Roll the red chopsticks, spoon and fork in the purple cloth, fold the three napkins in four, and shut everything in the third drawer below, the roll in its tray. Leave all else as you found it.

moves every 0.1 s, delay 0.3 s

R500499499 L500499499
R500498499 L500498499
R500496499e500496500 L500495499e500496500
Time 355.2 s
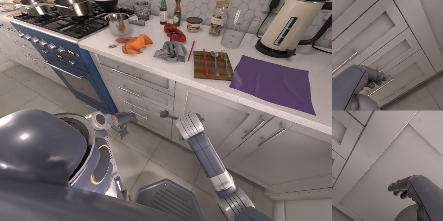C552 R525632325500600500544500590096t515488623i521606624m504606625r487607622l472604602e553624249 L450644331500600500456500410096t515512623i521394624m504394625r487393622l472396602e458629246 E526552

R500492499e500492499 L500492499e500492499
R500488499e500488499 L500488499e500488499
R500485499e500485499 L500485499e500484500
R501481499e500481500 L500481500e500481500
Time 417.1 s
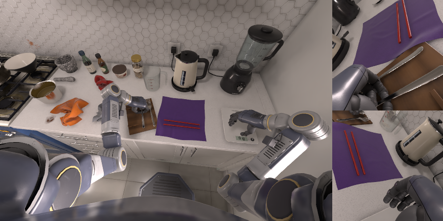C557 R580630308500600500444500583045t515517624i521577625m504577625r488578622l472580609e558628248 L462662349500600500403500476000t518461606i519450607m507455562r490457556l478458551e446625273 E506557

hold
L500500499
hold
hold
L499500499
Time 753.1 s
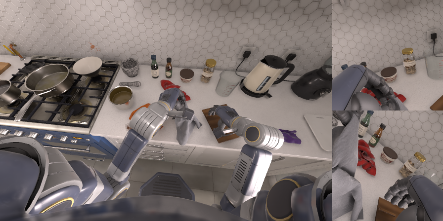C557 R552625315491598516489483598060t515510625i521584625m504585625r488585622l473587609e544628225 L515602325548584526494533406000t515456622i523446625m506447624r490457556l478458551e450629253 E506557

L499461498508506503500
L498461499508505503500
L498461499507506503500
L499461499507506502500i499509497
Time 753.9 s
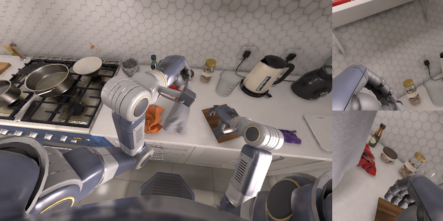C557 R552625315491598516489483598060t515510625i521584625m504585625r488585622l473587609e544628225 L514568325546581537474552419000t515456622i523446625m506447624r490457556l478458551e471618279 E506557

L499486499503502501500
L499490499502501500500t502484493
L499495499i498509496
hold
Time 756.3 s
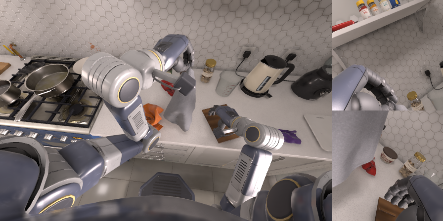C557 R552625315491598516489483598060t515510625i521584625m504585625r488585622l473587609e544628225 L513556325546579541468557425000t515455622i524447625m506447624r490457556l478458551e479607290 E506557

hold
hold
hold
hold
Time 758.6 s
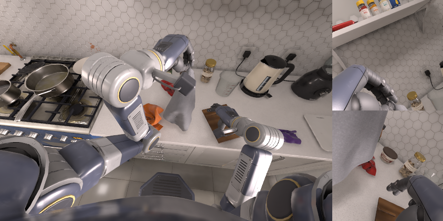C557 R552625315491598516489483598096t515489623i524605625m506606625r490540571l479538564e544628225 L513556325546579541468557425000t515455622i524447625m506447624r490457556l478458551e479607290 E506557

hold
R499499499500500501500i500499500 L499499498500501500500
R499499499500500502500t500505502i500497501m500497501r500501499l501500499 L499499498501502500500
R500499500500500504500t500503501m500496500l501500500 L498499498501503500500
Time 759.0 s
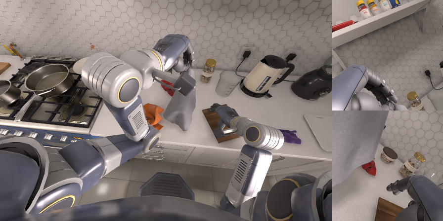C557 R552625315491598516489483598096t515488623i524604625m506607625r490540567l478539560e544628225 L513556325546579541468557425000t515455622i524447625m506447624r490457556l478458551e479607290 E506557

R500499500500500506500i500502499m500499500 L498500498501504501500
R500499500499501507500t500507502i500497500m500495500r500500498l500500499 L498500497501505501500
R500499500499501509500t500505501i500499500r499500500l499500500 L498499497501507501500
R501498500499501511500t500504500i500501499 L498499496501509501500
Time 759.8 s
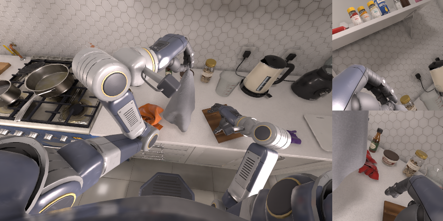C557 R552624316472595515494483598085t515497625i523595627m506599626r490540566l478539559e545629228 L513556324550579536456558432000t515455622i524447625m506447624r490457556l478458551e477607292 E506557

R501499501499501515500t500505501i500505499m500498500r500500499l500500499 L497499495502512501500
R500499501499501516500t500503500i500503499m500497500r499500500l501500500 L497499495502511501500
R500499501499501516500t500503499i500495499m500496499 L497500496502511501500
R500499501499501515500t500502499i500491499m500496499r500500501 L497499496502512501500e492499505
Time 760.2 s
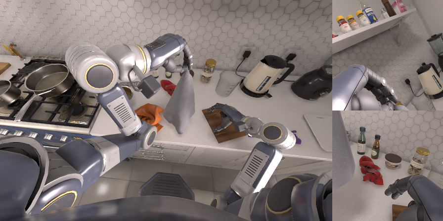C557 R551623317452587514499484599081t515499625i523594626m506596626r490540566l479539560e546629230 L512556322554579530444560442000t515455622i524447625m506447624r490457556l478458551e475608293 E506557

R500499501499501515500t500504500i500491500m500495500 L497499496502512501500i497508497e487499508
R500499501499501515500t500504500i500495500m500495500 L497499496502511501500e483500509
R500500501498501515500t500504500i500499500m500499500 L497500496502511501500e482500509
R500500501498501516500t500508500i500498500m500497500r500500498l500500498 L497499496502512501500e483499508
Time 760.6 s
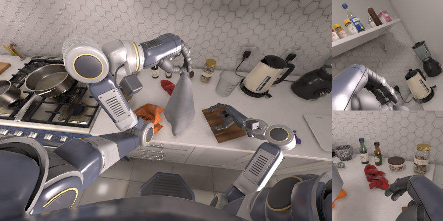C557 R551623318433573514505486599073t515503624i523591625m506591625r490540566l479539560e546629231 L511556321557579522434560454000t515455622i524448624m506447624r490457556l478458551e473607295 E506557

R499500501499501516500t500505500i500496500m500495500r500500499l499500500 L497499496502512501500e483499507
R499499501499501515500l500500501 L497499495502511501500e483498506
R499500501499501515500t500503500i500496500m500495500r500500501l500500501 L497500495502511501500e483498506
R499500501499501515500i500496500m500495500 L498500496503512501500e483497506
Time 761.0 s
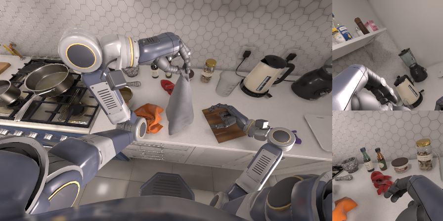C557 R551622318418556513509490599062t515510624i523587626m506587625r490540565l479539559e546629232 L510556319559580515427560468000t514455622i523448625m506447624r490457556l478458551e466607298 E506557

R499500501499501515500t500503500i500498500m500499500 L498499496502512501500e484497507
R499500501499501515500t500508500i500496500m500497500r500500498l500500498 L497499496502510501500e484496506
R499500500499501513500t500502500i500499500m500499500r499500500l501500500 L497500496502509501500e485496505
R499499500499501511500t500506499i500496499m500495499r500500499l501500499 L498500496501509501500e488496504
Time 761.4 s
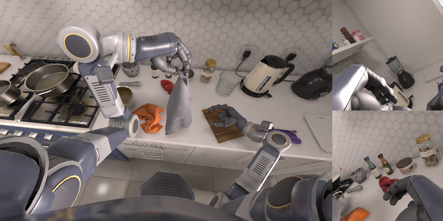C557 R550621319408536514512494599052t515514624i523581626m506581625r490540566l478539560e546629232 L509556318559580507421559484000t514455622i523448625m506446624r490457556l478458551e458606301 E506557

R499499500499501510500t499496500i501500500m501500500r500500501l500500501 L499499496501508501500e491496504
R499500500499500508500i500501500 L499499497501506501500m500508496e493497503
R499500500500500506500 L499500498501504501500
R499500499500500504500t500498500m500501500 L499500498501503500500e492498502
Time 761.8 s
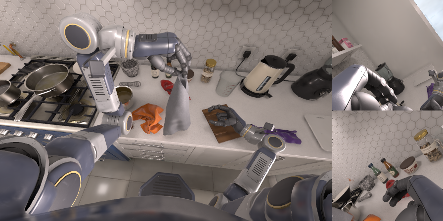C557 R550621320403518515515498599043t516519624i523578625m506578625r490540565l479539559e545629231 L509556316558581501419558496000t514455622i523448625m506446624r490457556l478458551e452605303 E506557

R499499499500500503500 Le490499502
L499499499500501500500
hold
R500500499
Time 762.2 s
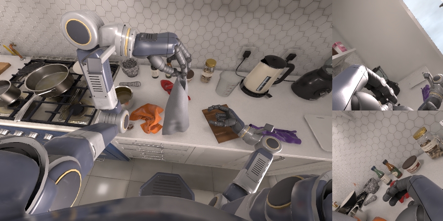C557 R549620320402510515515500599050t515514624i523579625m507579625r490540566l478539560e544629231 L508556315557582499418557502000t514455622i523448625m506446624r490457556l478458551e449603305 E506557

hold
hold
hold
hold
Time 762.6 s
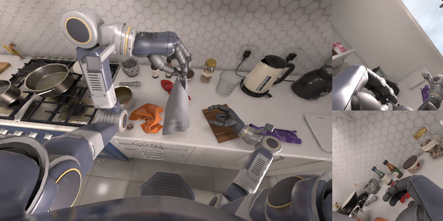C557 R549620320401509515515500599050t515514624i523579625m507580625r490540566l478539560e544629231 L508556316557582498418557502000t514455622i523448625m506446624r490457556l478458551e448603305 E506557

hold
hold
hold
hold
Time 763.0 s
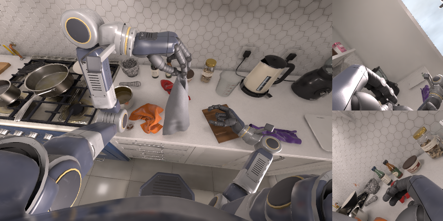C557 R549620320402509515515500599050t515514624i523579625m507580625r490540566l478539560e544629231 L508556316557582498418557502000t514455622i523448625m506446624r490457556l478458551e448603305 E506557

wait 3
R501500499 L500502500501500501500
R504500500 L500505503
R508500501500500499500 L500509507502499502500
R511500501499500498500 L501513510503499504500
R513501502499500497500 L502517513504499505500
R515501502500500496500 L502519516505499506500
R516501502500500497500 L501519517505498506500
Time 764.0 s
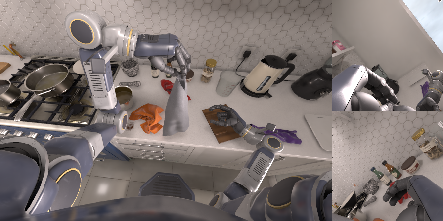C557 R552620321402510515515500599050t515514624i523579625m507580625r490540566l478539560e546629232 L509559318555583500417555503000t514455622i523448625m506446624r490457556l478458551e447604305 E506557

R516501503499500497500 L501519516504498506500
R516502503499501497500 L502520516505499505500
R516501502500500497500 L502520515505499506500
R514501502500500497500 L504518514505498506500
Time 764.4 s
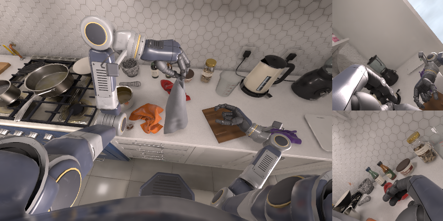C557 R558621322402514515515500599050t515514624i523579625m507580625r490540566l478539560e550629235 L509568326548588507412547505000t514455622i523448625m506446624r490457556l478458551e446605303 E506557

R513502502500500497500 L507517512505498506500
R512502501500500497500 L512515507505498506500
R510502501499500497500 L516513503506498507500
R509502501499500497500 L520511501507498507500
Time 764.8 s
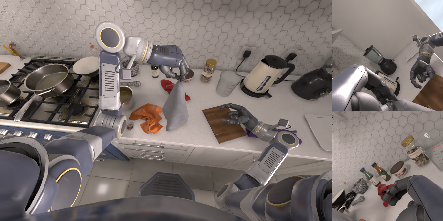C557 R565622324403519515515500599050t515514624i523579625m507580625r490540566l478539560e555629239 L511576333540591514408539506000t514455622i523448625m506446624r490457556l478458550e446607302 E506557

R508503500500500497500 L523510499507499507500
R507503500 L523509498506499506500
R505503501500500498500 L522509497506498506500
R504502501499500497500 L522509497507498506500
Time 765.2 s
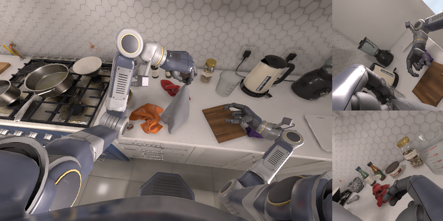C557 R570624325404523514515500599050t515514624i523579625m507580625r490540566l478539560e558629242 L518582335529593523404529506000t514455622i523448625m506446624r490457556l478458550e448607302 E506557

R504501500 L521510497507499506500
R503500500500500498500 L519510497506499505500
R503501501500500497500 L518509496505499504500
R502501501 L516508497505499504500
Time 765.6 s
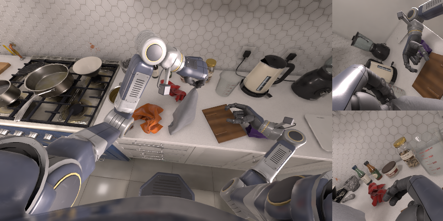C557 R573625325405527514515501599050t515514624i523579625m507580625r490540566l478539560e560629243 L528587335520593532402518507000t514455622i523447625m506446624r490457556l478458550e452605303 E506557

R502500500500500498500 L514507497505499504500
R501500500 L510504497
L505502498502500501500
L501501499
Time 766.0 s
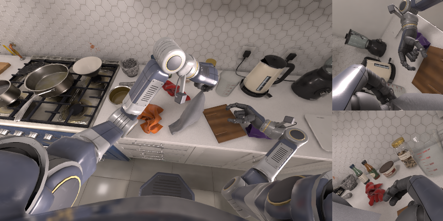C557 R574626326406530514515500599050t515514624i523579625m507580625r490540566l478539560e562628244 L536591334512591541401510506000t514455622i523447625m506446624r490457556l478458550e457604303 E506557

R499499499
hold
hold
hold
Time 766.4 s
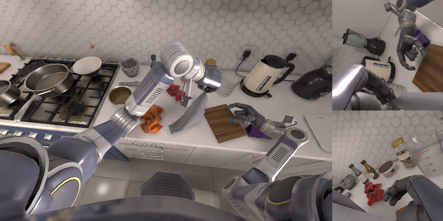C557 R575626326406530514515500599050t515514624i523579625m507580625r490540566l478539560e562628244 L538592334511590542401509506000t514455622i523447625m506446624r490457556l478458550e458604303 E506557

hold
hold
hold
hold
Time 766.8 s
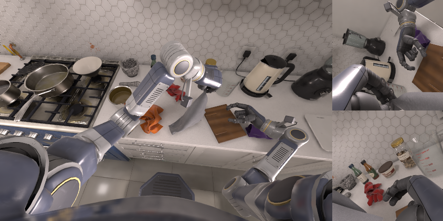C557 R575626326406530514515500599050t515514624i523579625m507580625r490540566l478539560e562628244 L538592334511590542401509506000t514455622i523447625m506446624r490457556l478458551e458604303 E506557

R498499501500499499500t500503500i500499500m500499500
R497500504500496499500t501507500i500497500m500497500r500500499l501500499
R496501508500493498500t500502500i500499500m499500500r500500501l501500500 L499499499
R496502513501490497500t500505500i500497500m500497500r500500499l500500499
R495503516501487496500t500501500i500497500m500497500r500500501l500500501
R493503518501485496500t500503500i500498500m500498500r500500499l500500499
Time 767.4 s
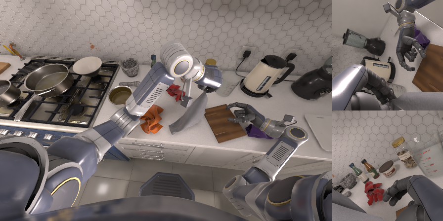C557 R574627327406531510511500599045t515518624i523578625m507578625r490540565l479539559e565628247 L538592334511590542401509506000t514455622i523447625m506446624r490457556l478458550e458604303 E506557

R493503519501485496500t500501500i500497500m500498500r500500501l501500500
R493503520501485496500t500503500i500498500r500501500
R492503520501484495500t500507499i500496500m500496500r500500498l500500499
R492503519501484495500t500503500i500496500m500496500r500500501l500500501
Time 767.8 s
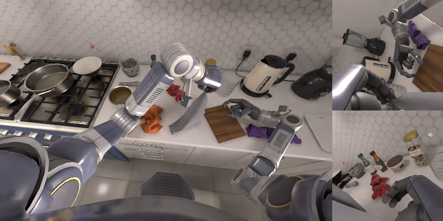C557 R573628333407536495494499600040t515520624i523575625m506575625r490540566l479539560e572624254 L538592334511590542401509506000t514455622i523447625m506446624r490457556l478458551e458604303 E506557

R492504519501485496500t500502500i500498500m500499500r500500501l500500501
R492504518501485496500i500497500m500498500r500500501l500500501
R490505515501486496500t500501500i500499500m500499500
R488506510501487496500t500506498i500496499m500496499r500500498l500500498
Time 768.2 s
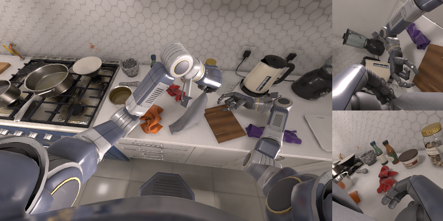C557 R570630341413542473470499595031t515525624i523571625m506572625r490540565l479539559e581616267 L538592334511590542401509506000t514455622i523447625m506446624r490457556l478458550e458604303 E506557

R485509503501489496500t500499500i500499500m500501500r499500500l501500500
R483511498501491497500t500503500i500498500m500499500r500500499l500500499
R482512495501493498500t500498501m500498501r500500501l500500501
R484510494501494498500t500502500m500498500
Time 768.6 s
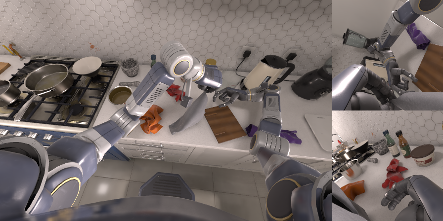C557 R567633347423546455450500586028t515526624i523569625m506570625r490540566l479539559e585605281 L538592334511590542401509506000t514455622i523447625m506446624r490457556l478458550e458604303 E506557

R488507495501496499500t500499500m500498500
R492504496501498499500i500501500
R495502497
hold
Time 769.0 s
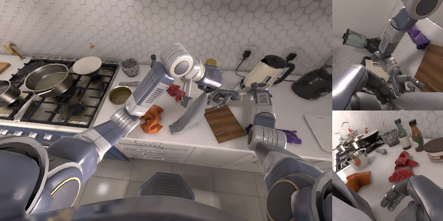C557 R560638346431549447440500580025t515527624i523567625m506568625r490540566l478539560e583603284 L538592334511590542401509506000t514455622i523447625m506446624r490457556l478458550e458604303 E506557

R499499499
hold
hold
hold
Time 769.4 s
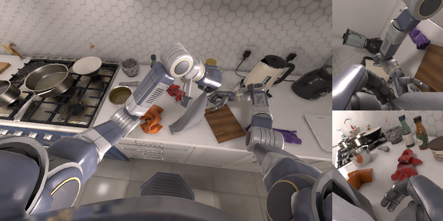C557 R558640345432550446438500579026t515527624i523568625m506567625r490540566l478539560e582605283 L538592334511590542401509506000t514455622i523447625m506446624r490457556l478458550e458604303 E506557

hold
R498498498
hold
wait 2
R497500497t500501500
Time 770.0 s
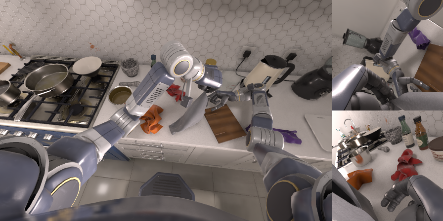C557 R558640345432550447438500579026t515527624i523568625m506567625r490540566l478539560e582604283 L538592334511590542401509506000t514455622i523447625m506446624r490457556l478458550e458604303 E506557

R495501495500499500500t500506499i500497499m500497499r500500498l501500498
R493503493500498500500t500502500i500499500m500499500r500500499l501500500
R492504492500498500500t500508498i500496499m500496499r500500498l500500498
R491505491500498500500t500499500i500501500m500500501r500500501l500500501e499504495
R491505491500498500500t500506499i500498500m500497500r500500499l500500499
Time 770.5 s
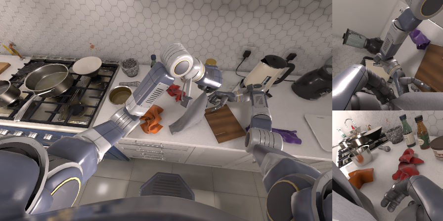C557 R557641344433550446437500578021t515530623i523566625m506566624r490540565l479539559e581606282 L538592334511590542401509506000t514455622i523447625m506446624r490457556l478458551e458604303 E506557

R492506491t500496501i500502501m500501501r500500502l500500501
R492505491500498501500t500503500i500498500m500498499r500500499l500500499
R493504493t500498501i500499500m500498500r500500501l500500501
R494502495500499500500t500502500
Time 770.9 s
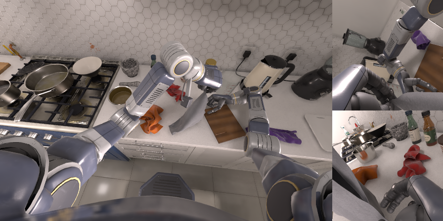C557 R554643341434550444435500576016t515533623i523565625m506564625r490540565l479539559e581608280 L538592334511590542401509506000t514455622i523447625m506446624r490457556l478458551e458604303 E506557

R496501497t501509498i500495499m500495499r500501499l501500499
Rt500499500i500501500m500500501r500500501l501500500
Rt500506499i500497500m500497499r500500499l500500499
Rt499497502i500500501m500499501r500500501l500500501
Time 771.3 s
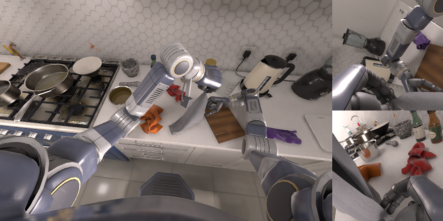C557 R552645339435550443434500575015t515533623i523564625m506562625r490540566l478539559e579610278 L538592334511590542401509506000t514455622i523447625m506446624r490457556l478458550e458604303 E506557

Ri500497501
Rt500499500i500499500m500499500
Rt500499500i500498500m500501500
Rt500502500i500496500m500498500
Rt500504499i500497499m500498499
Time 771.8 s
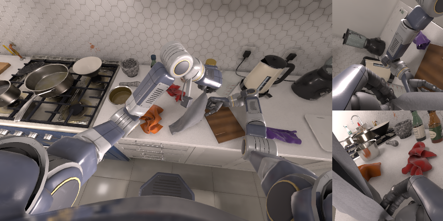C557 R552645339435550443434500575010t515535624i523561626m506559625r490540566l479539559e579610278 L538592334511590542401509506000t514455622i523447625m506446624r490457556l478458550e458604303 E506557

Rt500501500i500497500m500498500
Rt501505499i500497499m500498499
Rt501511496i499494498m500495498r500500497l500500498
Rt502517493i498491496m499492496l501500497
Rr500500497
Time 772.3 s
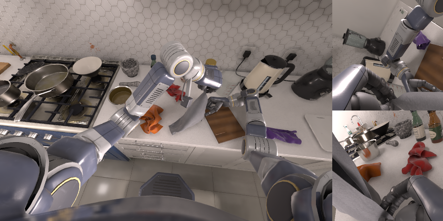C557 R552645339435550443434500575004t515538623i523557625m506557624r490540566l479539559e579610278 L538592334511590542401509506000t514455622i523447625m506446624r490457556l478458551e458604303 E506557

Rt501513495r500500497l501501497
Rm500495498r500500497
Rr500500497l500500498
Rt502513494i499492497m500494497r500500497l500500498
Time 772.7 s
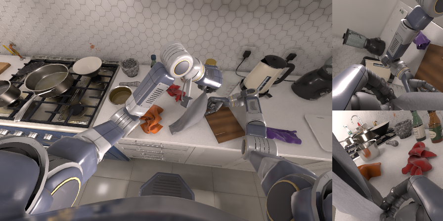C557 R552645339435550443434500575000t516543622i523554624m505553623r490540563l479539557e579610278 L538592334511590542401509506000t514455622i523447625m506446624r490457556l478458550e458604303 E506557

Rl500500498
Rr500501498l500501498
Rl500501498
Rr499501498
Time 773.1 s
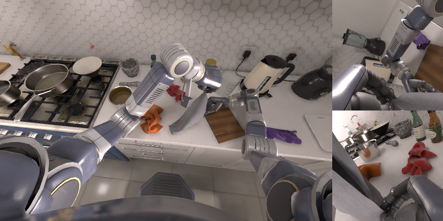C557 R552645339435550443434500575000t516544622i523555624m506553623r490540559l479540554e579610278 L538592334511590542401509506000t514455622i523447625m506446624r490457556l478458550e458604303 E506557

Rr499501499l500501499
hold
Rr500502499
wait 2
R499498499501500500500 L498499498500499499500
R498496499502500499500 L498498497499498499500
R498494500504499499500 L498498495499496498500
R497493501506499498500 L498497493498494496500
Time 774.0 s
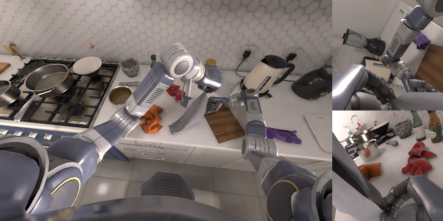C557 R552645339435550443434500575000t516544622i523554624m506553623r490543556l478542551e579610278 L538592334511590542401509506000t514455622i523447625m506446624r490457556l478458550e458604302 E506557

R496490502508499498500 L497497491497492495500
R496489502509499498500 L496496489497490494500
R496487503510498497500 L495496488497488493500
R495485504512498496500 L495496487496487492500
